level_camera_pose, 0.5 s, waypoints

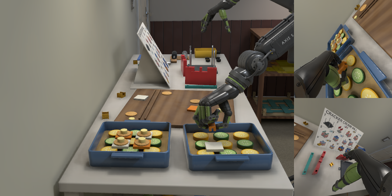R 302 250 1715, 0 100 0, -89 0 47, 96, tips 15 -12 123, 21 106 124, 4 106 125, -13 107 122, -28 104 102. L 175 432 1006, -4 97 -25, 100 4 -2, 8, tips 18 -31 107, 18 -64 108, 6 -43 72, -10 -40 65, -21 -39 59. Base. Camera 1367, -1 31 95, 100 2 0
R576563679500600500411500547096t500500500i500500500m500500500r500500500l500500500 L544608502496597475600504498008t500500500i500500500m500500500r500500500l500500500 B500500500

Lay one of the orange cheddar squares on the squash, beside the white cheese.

L544614499496597475600504497006t500499500i499501499
